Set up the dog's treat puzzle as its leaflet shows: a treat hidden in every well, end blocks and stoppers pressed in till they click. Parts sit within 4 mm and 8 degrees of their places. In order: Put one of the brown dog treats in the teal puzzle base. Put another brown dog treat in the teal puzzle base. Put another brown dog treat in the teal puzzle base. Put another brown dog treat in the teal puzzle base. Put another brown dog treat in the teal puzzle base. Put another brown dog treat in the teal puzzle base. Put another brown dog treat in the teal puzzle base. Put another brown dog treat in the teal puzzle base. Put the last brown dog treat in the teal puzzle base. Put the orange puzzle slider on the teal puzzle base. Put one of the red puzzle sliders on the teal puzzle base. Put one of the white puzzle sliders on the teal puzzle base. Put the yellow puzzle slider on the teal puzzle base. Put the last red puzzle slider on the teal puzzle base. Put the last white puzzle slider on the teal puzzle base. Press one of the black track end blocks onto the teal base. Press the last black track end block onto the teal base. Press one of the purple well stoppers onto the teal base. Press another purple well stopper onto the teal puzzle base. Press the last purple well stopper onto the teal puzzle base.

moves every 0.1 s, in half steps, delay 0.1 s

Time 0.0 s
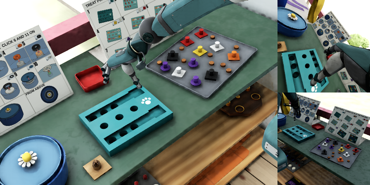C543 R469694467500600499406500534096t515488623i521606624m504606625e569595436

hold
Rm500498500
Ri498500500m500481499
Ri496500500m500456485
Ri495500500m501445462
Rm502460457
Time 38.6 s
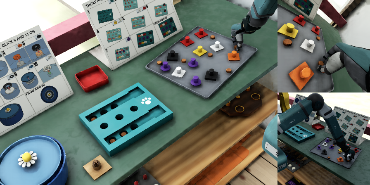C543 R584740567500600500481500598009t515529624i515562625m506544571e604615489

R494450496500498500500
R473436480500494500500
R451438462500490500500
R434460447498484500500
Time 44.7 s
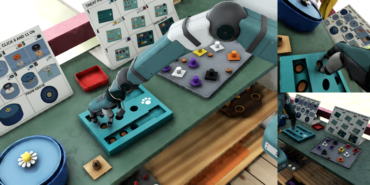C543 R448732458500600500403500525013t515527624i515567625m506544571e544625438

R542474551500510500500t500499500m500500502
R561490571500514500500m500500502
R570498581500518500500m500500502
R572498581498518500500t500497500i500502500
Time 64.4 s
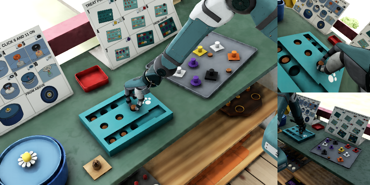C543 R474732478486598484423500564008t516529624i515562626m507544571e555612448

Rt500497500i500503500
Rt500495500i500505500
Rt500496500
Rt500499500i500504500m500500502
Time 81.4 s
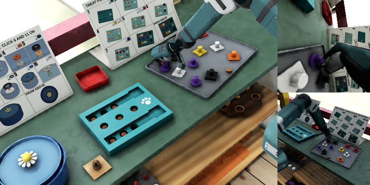C543 R504740547513588545404500527007t515531624i515562625m506544571e566626476

R494454475500496500500
R490428465500494500500
R489416457500494500500
R485414451500492500500
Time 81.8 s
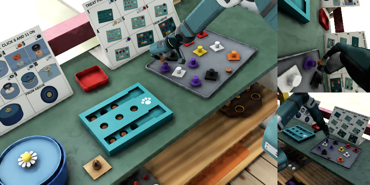C543 R502726540511588546403499523007t515531624i515562625m506544571e568614469

R482418443498490498500
R479428428498488498500
R476444416500486500500
R470464410500484500500
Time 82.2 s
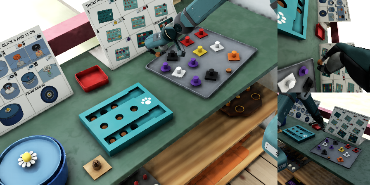C543 R498712527508588547401500516007t515531624i515562625m506544571e571604461

R467482403498484500500
R467494399498482500500
R467498399500482500500
R465500397500480500500
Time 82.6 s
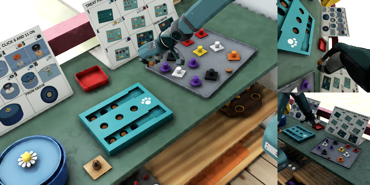C543 R491708504500588547400500501007t515531624i515562625m506544571e572597448

R465500397498480500500
R465500397498480500500
R467500397498480500500
R467502397498480500500
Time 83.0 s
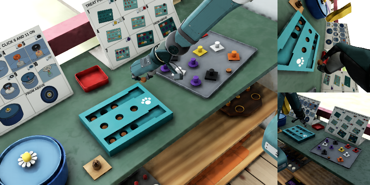C543 R483708482494588547401500486007t515531624i515562625m506544571e570595440

R467508397498480500500
R467524403500480500500
R470544414500482500500
R480568438498488500500
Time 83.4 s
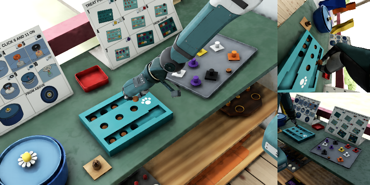C543 R477712464488588546404501473007t515531624i515562625m506544571e567596435

R489580463498494502500
R495570482
R498550494
R500526498
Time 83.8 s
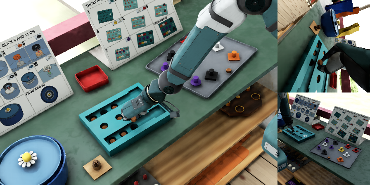C543 R475727457486588544405500469007t515531624i515562625m506544571e557604434

R500508498
hold
hold
hold
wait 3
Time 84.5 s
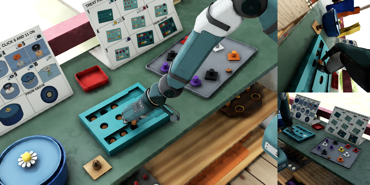C543 R475729457485588544405500469007t515531624i515562625m506544571e555607434

hold
R500512504
R498524506
R498528506500500500500
R500524502t501502500i500498500
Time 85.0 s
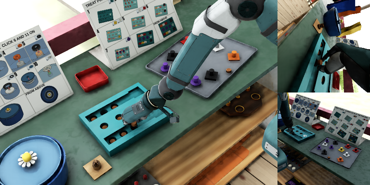C543 R474732457486588544405500469007t515531624i515562625m506544571e554608435

R500514500t500501500i500499500
R500504500t500499500i500501500
Rt500497500i500503500
Rt500496500i500504500
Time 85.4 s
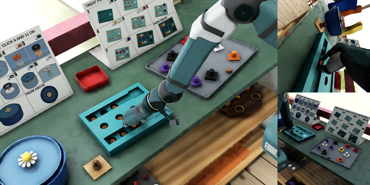C543 R474735457486588545405500469009t515529624i515563626m506544571e552611435

hold
Ri500503500m500500502
hold
Rm500500502
Rm500500502
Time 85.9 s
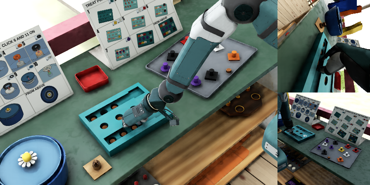C543 R474735457486588545405500469014t515526624i516567626m506544573e552611435

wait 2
R510478495
R525460494
R551464514498508498500
R569478539494518498500t501498500i500502500
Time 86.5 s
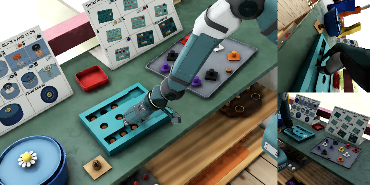C543 R477731457485588545405500469014t515526624i516568626m506544574e555607435

R571490551488526497500
R564496553484530497500t500498500
R557498550484530497500
R553500546484530497500
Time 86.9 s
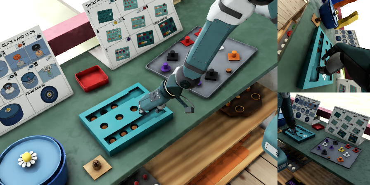C543 R492728466494592539401500486017t515524625i516569626m506544574e563601439

R549498544482532499500
R547498539482532501500
R543498539484532501500
R541500537486532503500
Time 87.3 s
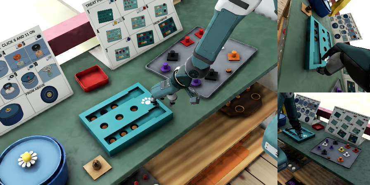C543 R503728474503596526401500510018t515524625i516570626m506544574e568598443

R540500535486532503500
R540498535486532503500
R540500533486532505500
R538500533486532505500
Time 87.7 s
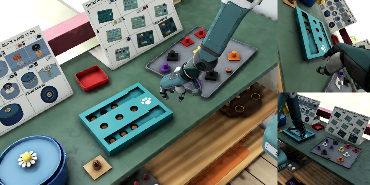C543 R511728481505599514406500534018t515524625i516570626m506544574e572596447

R536500533487532507500
R538500531487532507500
R540500529487532507500
R538500531489532509500
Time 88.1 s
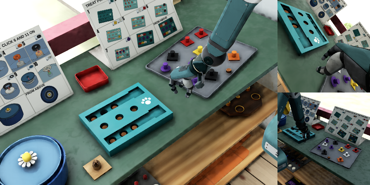C543 R519728487502600502417500556018t515524625i516570626m506544574e575596450

R538500531489532509500
R540500529489532509500
R540500529491530511500
R540500529493532512500
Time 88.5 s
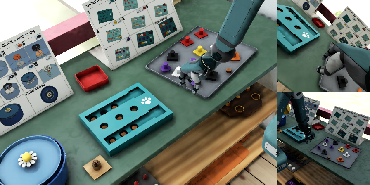C543 R527728492494600493433501575018t515524625i516570626m506544574e579595453

R540500529493532512500
R542500529493532514500
R544500531493532514500
R546500531493532514500
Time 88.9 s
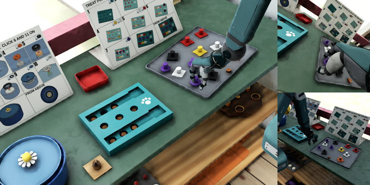C543 R536728499480598490456500590018t515524625i516570626m506544574e584595457

R548502531495532514500
R548502531497532514500
R550502534497532514500
R554502536497532514500
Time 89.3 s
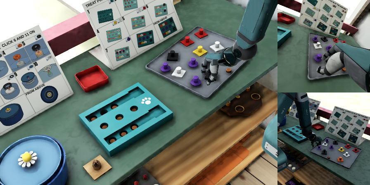C543 R544728505469595492476500597018t515524625i516570626m506544574e587595460

R558502536499532514500
R561502538501532514500
R567502545501532512500
R573500549501530508500
